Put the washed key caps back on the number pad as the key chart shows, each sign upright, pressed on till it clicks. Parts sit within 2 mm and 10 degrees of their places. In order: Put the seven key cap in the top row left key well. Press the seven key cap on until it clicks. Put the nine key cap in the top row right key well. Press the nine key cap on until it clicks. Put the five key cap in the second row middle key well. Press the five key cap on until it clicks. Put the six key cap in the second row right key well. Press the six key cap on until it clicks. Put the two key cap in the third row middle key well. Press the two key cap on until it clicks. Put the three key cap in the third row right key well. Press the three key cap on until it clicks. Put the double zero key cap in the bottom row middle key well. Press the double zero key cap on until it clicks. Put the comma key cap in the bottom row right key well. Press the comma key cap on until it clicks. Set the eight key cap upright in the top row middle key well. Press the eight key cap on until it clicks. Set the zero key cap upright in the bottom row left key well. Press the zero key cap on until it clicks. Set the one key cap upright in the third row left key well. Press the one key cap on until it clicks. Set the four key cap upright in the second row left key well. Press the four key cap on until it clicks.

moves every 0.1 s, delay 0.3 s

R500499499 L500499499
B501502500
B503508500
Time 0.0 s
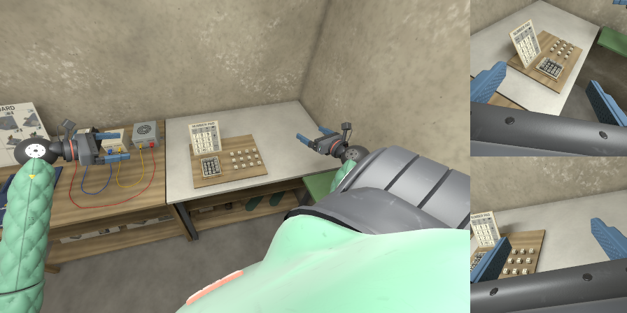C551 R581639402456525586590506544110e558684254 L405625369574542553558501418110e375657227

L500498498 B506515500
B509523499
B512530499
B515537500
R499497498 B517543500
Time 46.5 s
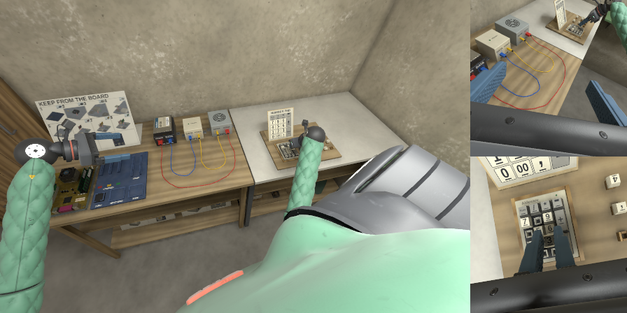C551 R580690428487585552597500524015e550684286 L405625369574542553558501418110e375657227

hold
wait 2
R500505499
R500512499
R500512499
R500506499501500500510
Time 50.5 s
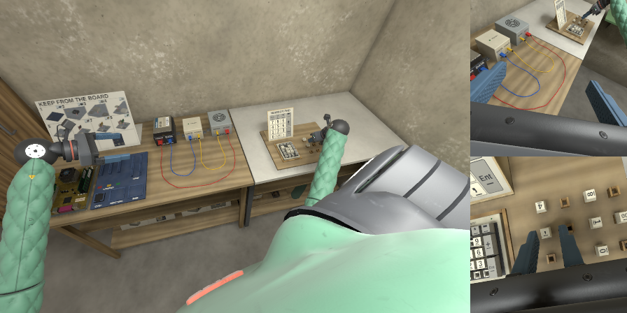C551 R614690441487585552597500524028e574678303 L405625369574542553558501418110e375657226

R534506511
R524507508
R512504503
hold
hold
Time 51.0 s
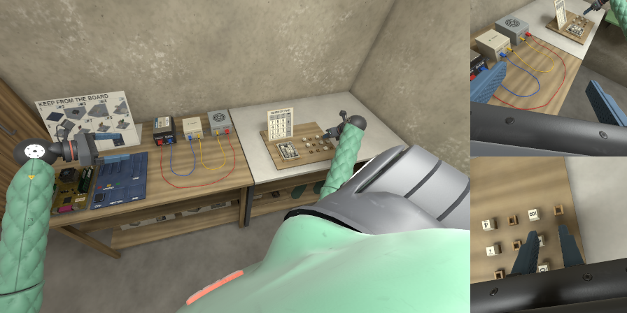C551 R636693449487585552597500524028e585673312 L405625368574542553558501418110e374657226

hold
R500505499
R500512499499500500500
R500512499
R500506499
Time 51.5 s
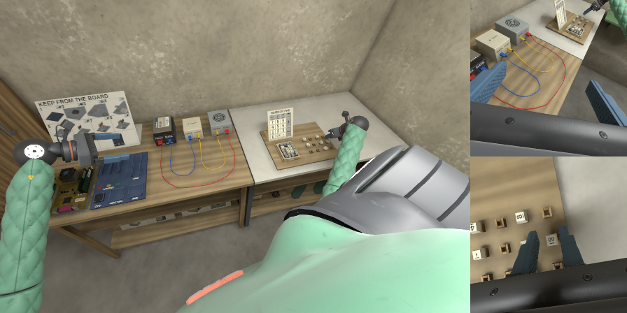C551 R637695450487585552597500524028e585673312 L405625368574542553558501418110e375657226

hold
hold
R499498498501500500482
hold
hold
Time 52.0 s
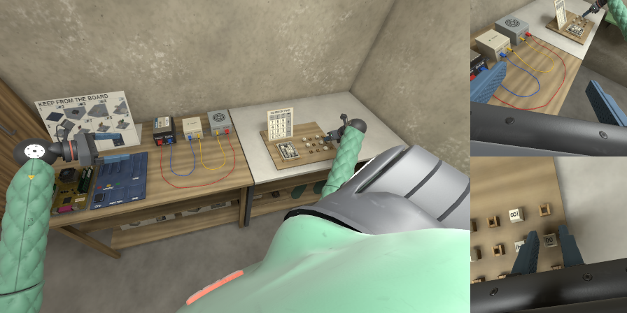C551 R637699450487585551597500524028e585673312 L405625368574542553558501418110e374657226

hold
hold
hold
R500497498500500500495
R500491498
R499485498
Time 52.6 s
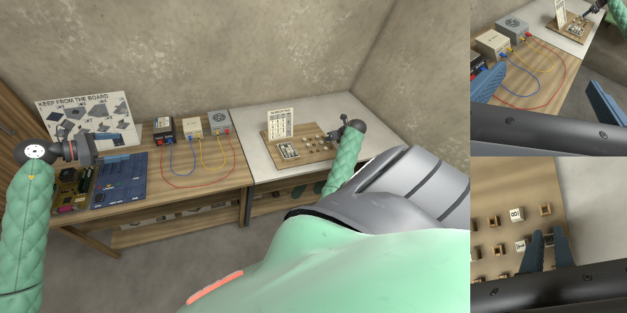C551 R637699450487585552597500524014e584673312 L405625368574542553558501418110e374657226

R493480496
R484479492
R469481485e485508489
R456486479e477512481
R450493476e471513478
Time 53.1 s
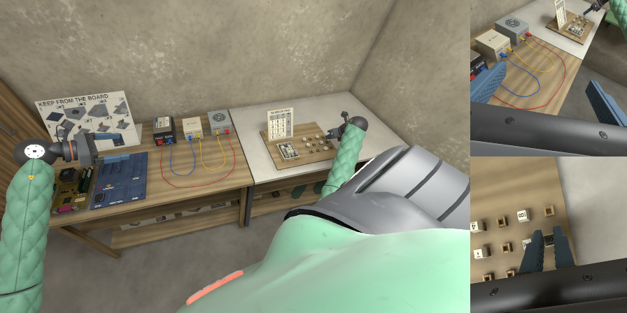C551 R634692448487585552597500524014e583674311 L405625368574542553558501418110e374657226

R450496476e468512478
R450499476e468510477
R450499476e468509477
R449499476e467508477
R450499476e467507477
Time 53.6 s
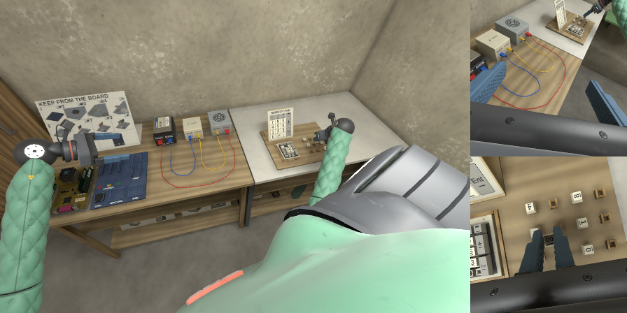C551 R610689437488585552597500524014e569680298 L405625369574542553558501418110e375657226

R451500476e468506477
R455500478e471504479
R465501483e476502484
R474501488e482501489
R486501492
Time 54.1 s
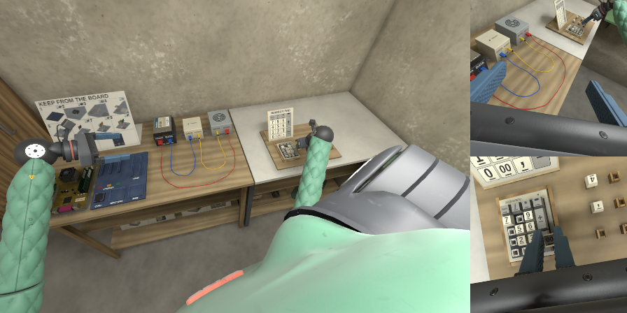C551 R582689425488585552597500524014e553684284 L405625369574542553558501418110e375657227

hold
hold
hold
hold
R500505499
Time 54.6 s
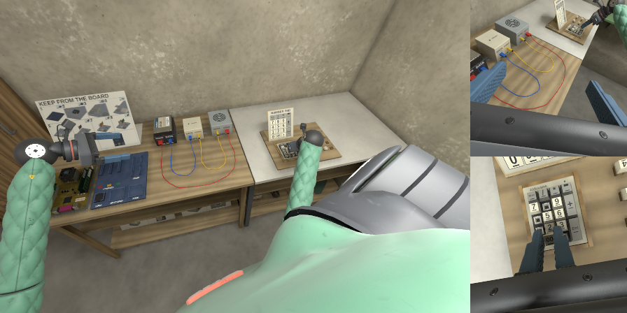C551 R577690422487585552597500524014e548684280 L405625369574542553558501418110e375657227

R500512499
R500512498
R500508499500500500510
R500503499500500500506
hold
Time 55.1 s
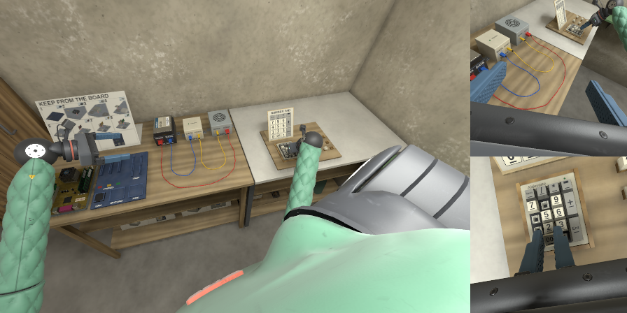C551 R577694422487585551597500524014e548685279 L405625369574542553558501418110e375657227

hold
R500497499
R500495499
R500494499500500500479
hold
hold
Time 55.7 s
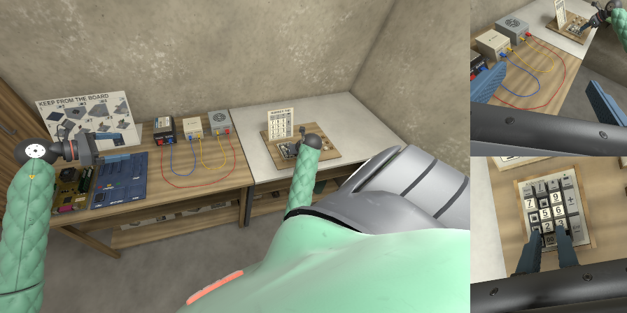C551 R577695422487585551597500524020e547685279 L405625369574542553558501418110e375657227

hold
hold
R500502499
R500506499
R500509499
R501510498e501500499
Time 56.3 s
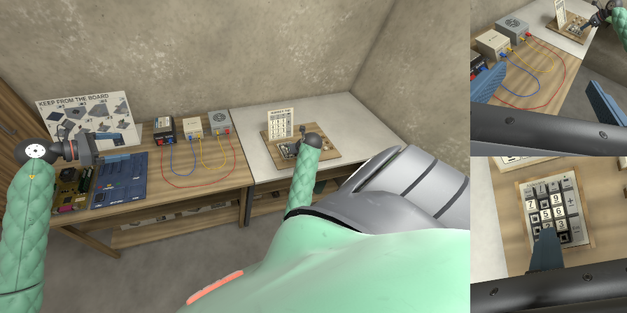C551 R577694423487585551597500524000e547684279 L405625369574542553558501418110e375657227

R501510499e502500499
R501510499
hold
hold
R500499499
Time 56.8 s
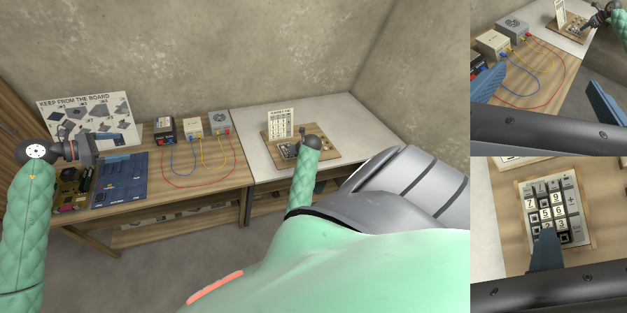C551 R577696423487584553597500524000e548685279 L405625369574542553558501418110e376657228

R502490500498500500528
R508485504
R515485509
R525490515e519497524
R533493520e525496528
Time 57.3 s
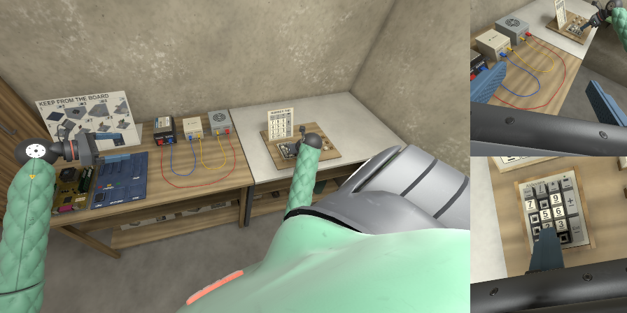C551 R578693423487585551597500524008e548684280 L405625369574542553558501418110e375657227

R538496523e526495531
R538498525e524493532
R536501523e522493529
R532503521e520493526
R526506516e516494520
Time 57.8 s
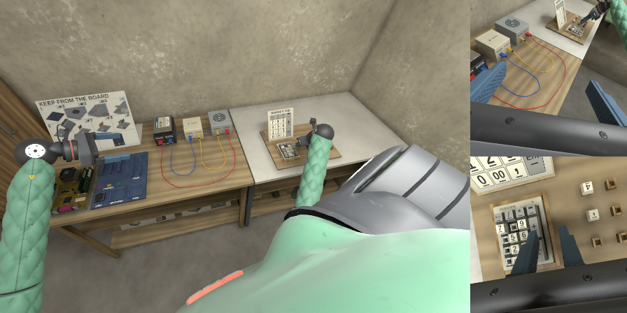C551 R594691434487585551597500524028e560682294 L405625369574542553558501418110e375657227

R518506510
R510504505
hold
hold
hold
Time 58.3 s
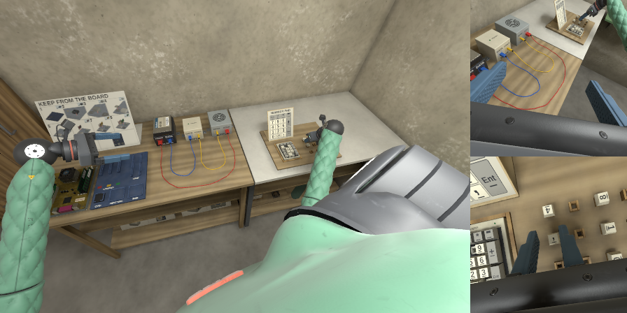C551 R606694442487585551597500524028e567680301 L405625368574542553558501418110e375657226

hold
R500505499
R500511499
R500511498
R500506498
hold
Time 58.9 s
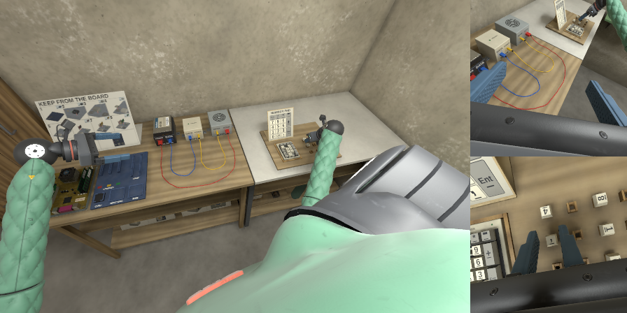C551 R607697442487585551597500524028e567680301 L405625369574542553558501418110e375657226

hold
R500498499499500500482
hold
hold
hold
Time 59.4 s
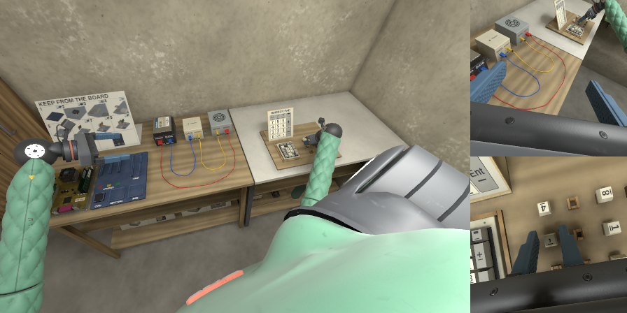C551 R607699442487585551597500524028e567680301 L405625369574542553558501418110e375657226

R500497498
R500492498501500500495
R498486498
R493480494
R486478489e495501497
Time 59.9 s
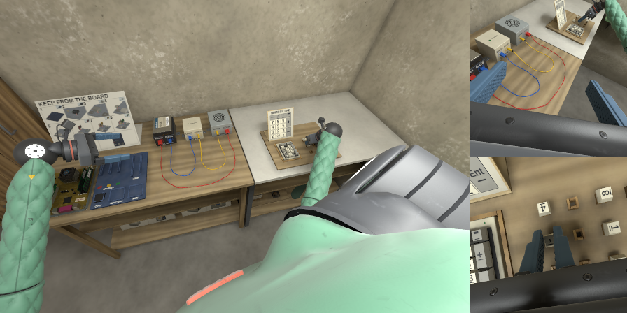C551 R607698442487585551597500524014e567680301 L405625369574542553558501418110e375657226

R474481479e488504486
R464487471e478507477
R459494467e472508472
R458498468e472506472
R466501474e477504477
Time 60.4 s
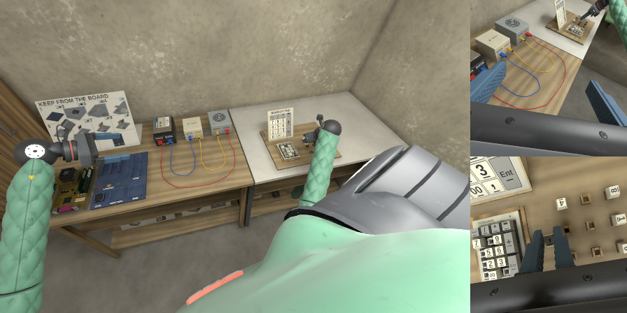C551 R596690434488585551597500524014e561682294 L405625368574542553558501418110e375657226

R478502482e484502485
R489501491
hold
R500499499
hold
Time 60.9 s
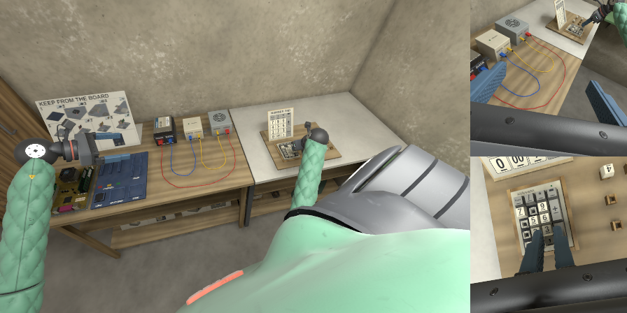C551 R582690424487585551597500524014e552684283 L405625369574542553558501418110e375657227

R500500498
R501505498
R501511498
R500511499
R500507499500500500510
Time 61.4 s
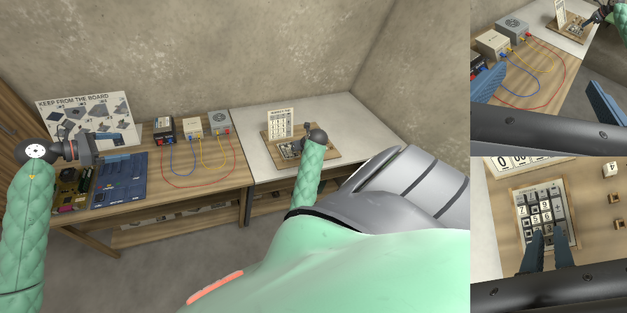C551 R582691424487585551597500524014e551684282 L405625369574542553558501418110e375657227

R500503499500500500507
hold
hold
hold
R500496498
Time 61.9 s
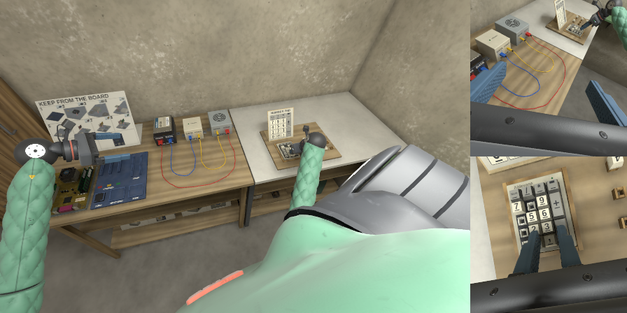C551 R582695424487585551597500524021e550684281 L405625369574542553558501418110e375657227

R500494499500500500479
R500495499
hold
hold
hold
R500502499
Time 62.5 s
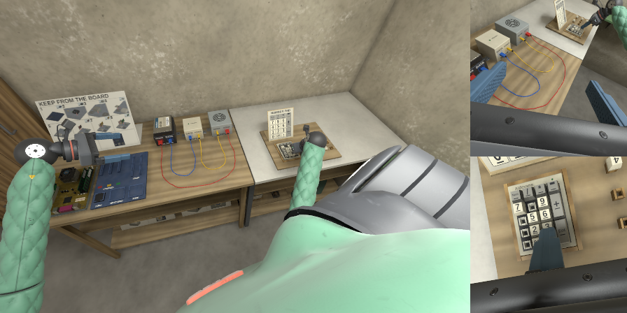C551 R582694424487585551597500524000e550684281 L405625369574542553558501418110e375657227

R500506499
R500508498
R500510498e501500499
R500511499
R500510499
hold
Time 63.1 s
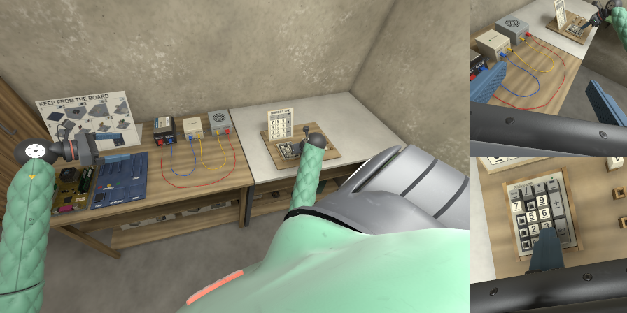C551 R582696424487585552597500524000e551684281 L405625369574542553558501418110e375657227

R500510499498500500500
R500508499
R500499499
R501490500498499500528
R506485504499493500500
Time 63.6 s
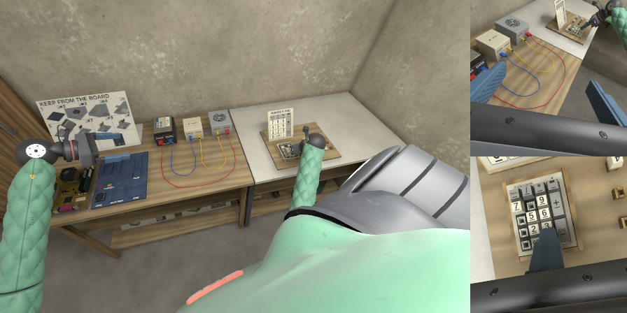C551 R582696424488585552597499524000e551684281 L405625369574542553558501418110e375657228

R513485509500486500500
R523490517500476500500e556492528
R529493523499468500500
R534496526499463500500
R534497526499462500500
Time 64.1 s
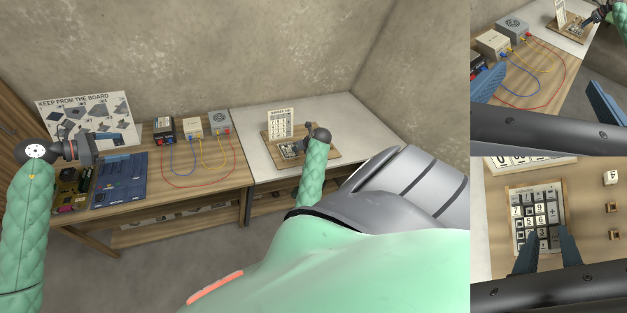C551 R587691428478585547591499542028e564683287 L405625369574542553558501418110e375657227

R534497526500462500500
R532497525500463500500
R533497525500463500500
R534497525500463500500
R533500523500465500500
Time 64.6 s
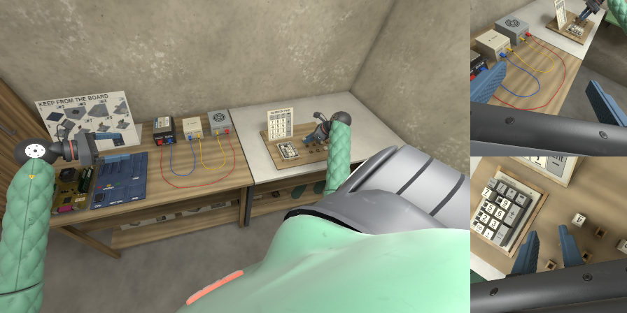C551 R603691442455586522544500590028e597669309 L405625369574542553558501418110e374657226

R531503521501468499500
R525505517501474499500
R518506511500481499500
R510503505500490499500
hold
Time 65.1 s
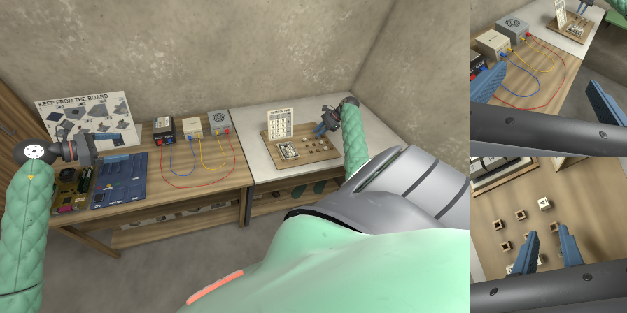C551 R619693454450586492485500599028e616647334 L404625368574542553558501418110e374657225

hold
hold
hold
hold
R499499499
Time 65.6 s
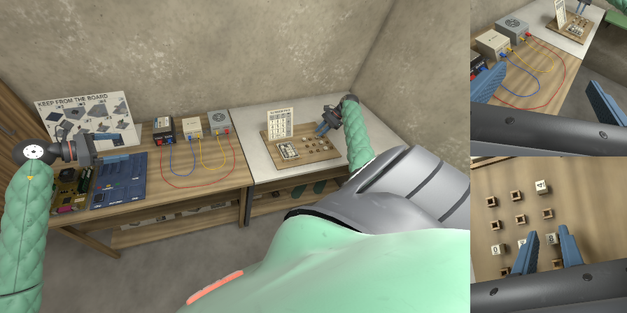C551 R622694455452587488476501597028e618643339 L404625368574542553558501418110e374657225

hold
hold
hold
R499504498
R499510498
R499511499
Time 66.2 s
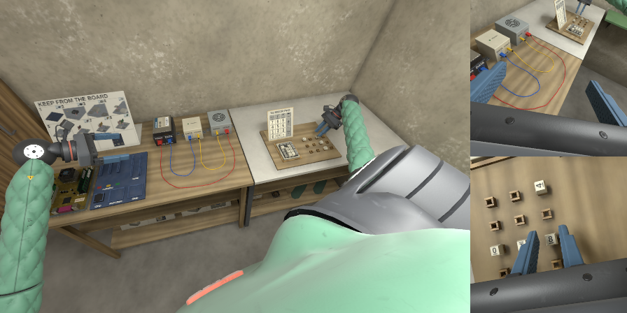C551 R622694455452587488476501597028e618643339 L404625368574542553558501418110e374657225

R500506499501500500482
hold
hold
hold
hold
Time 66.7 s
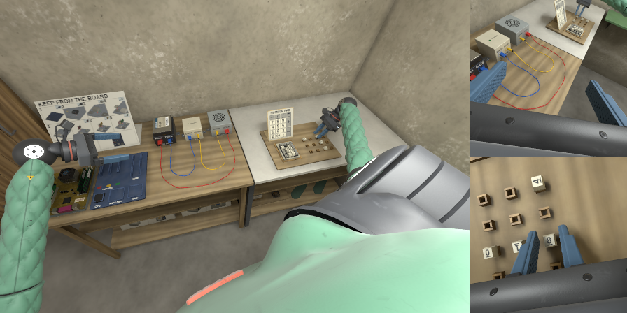C551 R622699455452587488476500597015e617643339 L404625368574542553558501418110e374657225

R499492498500500500495
R498485498500501500500
R494480497500505500500
R486478494500511500500
R473482489500522500500
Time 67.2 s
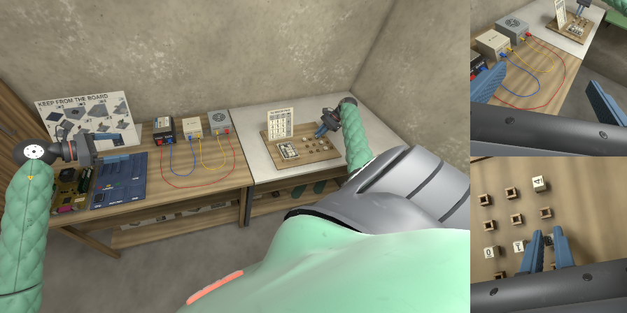C551 R622696455452587488477500597014e617643338 L404625368574542553558501418110e374657225

R462487484500532501500
R457493482500537501500
R456496482500539501500
R457498483500539500500
R458499483500539500500
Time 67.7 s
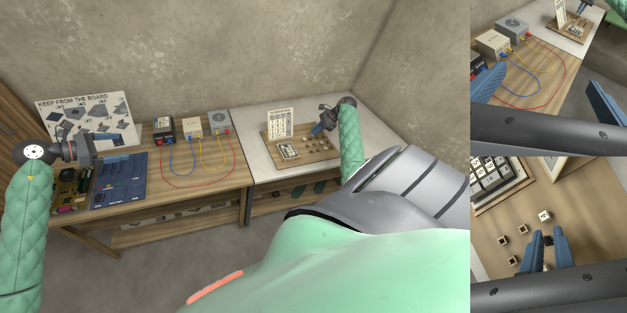C551 R607689450451587510520500598014e607660322 L404625368574542553558501418110e374657225

R458499483501538500500
R460499483501537500500
R461500483500536500500e437520473
R464500483500533500500e439514477
R471501486500526500500e445509484
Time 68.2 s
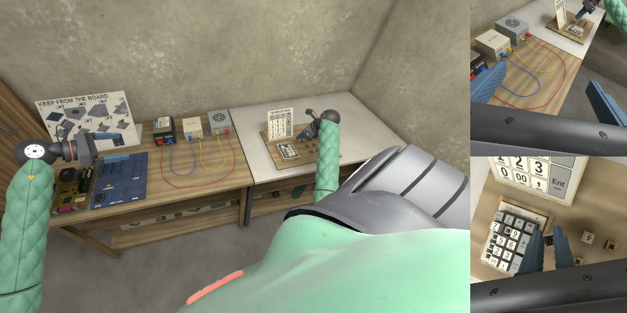C551 R586689442469587539578500562014e577678302 L405625369574542553558501418110e375657226

R479501490500520500500e447505492
R489501494500511500500e465502499
Re484500502
hold
hold
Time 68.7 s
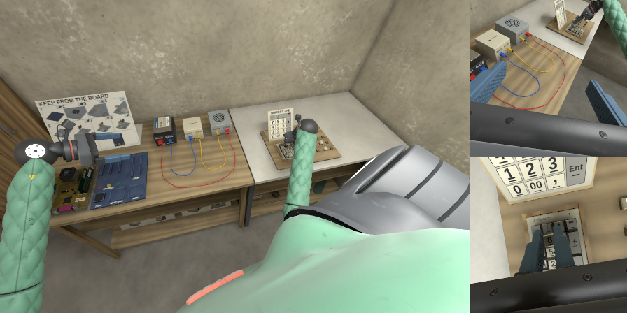C551 R574690436488586549597500524014e552683294 L406625369574542553558501418110e376657227

hold
hold
R500505499
R500512499
R500512498
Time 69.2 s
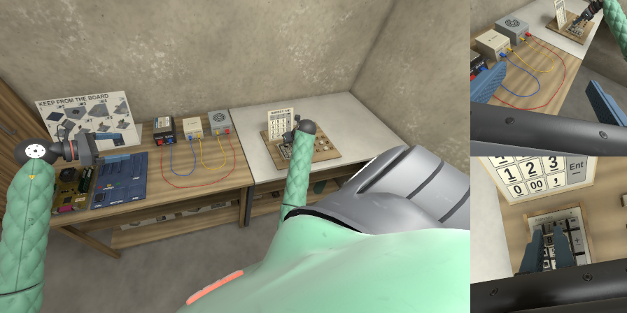C551 R573690436488587549597500524014e550683293 L405625369574542553558501418110e375657226

R500507498500500500510
R500502499500500500507
hold
hold
hold
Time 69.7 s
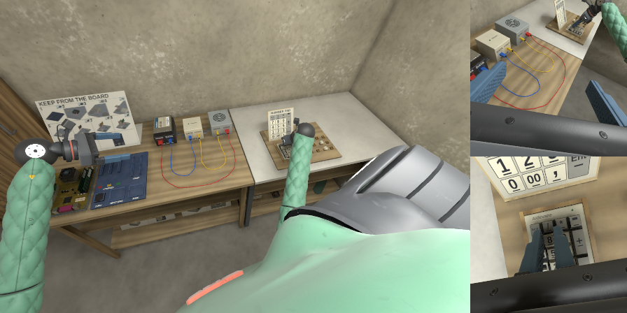C551 R574695436488587548597500524024e550683292 L405625369574542553558501418110e375657226

R500496499
R500494498500500500479
hold
hold
R500498499
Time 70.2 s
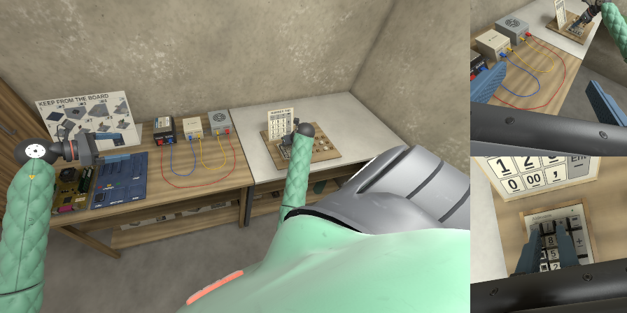C551 R574694436488587548597500524000e550683293 L405625369574542553558501418110e375657226

hold
R500501499
R500505499
R500509499e501500499
R500510498e501500499
R500511498e499501500
Re498501501
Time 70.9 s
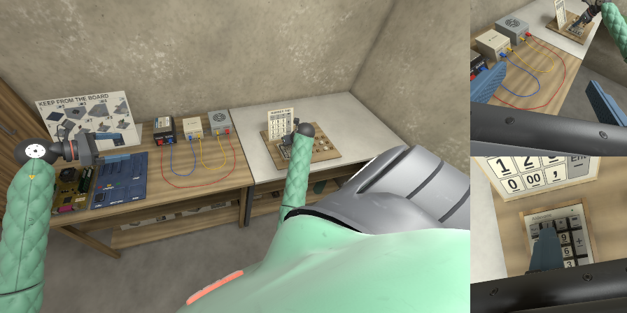C551 R574695436488587549597500524000e550683292 L405625369574542553558501418110e375657227

hold
hold
R500500499
R501491499498499500528
R508486499499494500500
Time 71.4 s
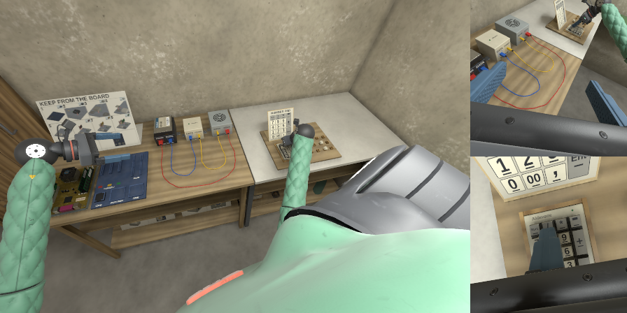C551 R574696437488586550597500524000e551683293 L405625369574542553558501418110e376657228

R517485498500486500500e533496509
R530489497500476500500e555493511
R540492497500467500500
R545496497499463500500
R545498497499462500500
